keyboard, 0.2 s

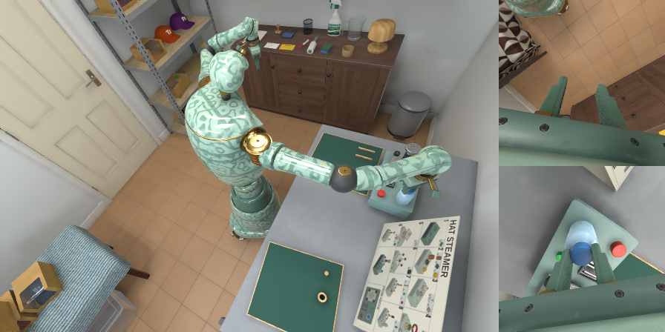R 459 913 430, 0 100 1, -97 0 -25, 28. L -109 779 1231, -1 100 0, -23 0 97, 42. Base. Camera 1072, -16 81 56, 98 19 0

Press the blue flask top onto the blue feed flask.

R> r3 x8
